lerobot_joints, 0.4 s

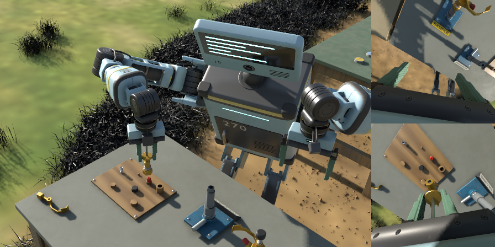R joints 152 48 -105 111 -68 91 22, 464 -227 1022, 1 0 -100, -62 79 -1, 35. L joints 162 45 -99 95 -58 108 -128, 461 258 1165, 0 0 -100, 0 -100 0, 110. Torso joints 363. Base. Camera 1371 334 1914, -74 -35 -58, -43 90 2
{"right_j1.pos": 151.6, "right_j2.pos": 47.8, "right_j3.pos": -105.3, "right_j4.pos": 110.7, "right_j5.pos": -68.3, "right_j6.pos": 90.6, "right_j7.pos": 21.9, "right_grip.pos": 32, "left_j1.pos": 162.5, "left_j2.pos": 45.4, "left_j3.pos": -99.3, "left_j4.pos": 94.6, "left_j5.pos": -58.3, "left_j6.pos": 108.3, "left_j7.pos": -128.0, "left_grip.pos": 100, "t1.pos": 363.0, "forward.pos": 0.0, "left.pos": 0.0, "turn_left.pos": 0.0}

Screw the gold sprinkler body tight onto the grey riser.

{"right_j1.pos": 152.7, "right_j2.pos": 32.1, "right_j3.pos": -101.4, "right_j4.pos": 104.2, "right_j5.pos": -62.5, "right_j6.pos": 89.7, "right_j7.pos": 52.3, "right_grip.pos": 0, "left_j1.pos": 162.3, "left_j2.pos": 45.5, "left_j3.pos": -99.3, "left_j4.pos": 94.8, "left_j5.pos": -58.4, "left_j6.pos": 108.1, "left_j7.pos": -128.0, "left_grip.pos": 100, "t1.pos": 363.9, "forward.pos": -0.2, "left.pos": -0.1, "turn_left.pos": 0.0}
